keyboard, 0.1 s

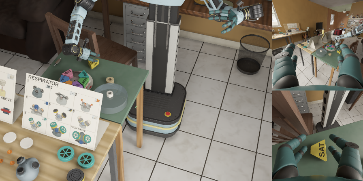R -272 1379 1659, 45 68 58, 79 0 -61, 59, tips 19 -37 131, 19 38 131, -19 38 131, -19 -38 131. L 405 1010 1475, -94 7 -33, -33 2 94, 112, tips 19 66 131, 19 -66 131, -19 -66 131, -19 66 131. Base. Camera 1451, 0 71 70, 100 0 0

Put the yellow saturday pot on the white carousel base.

R> f5 x21 thumb 0 5 0 index 0 -4 0 middle 0 -4 0 ring 0 4 0
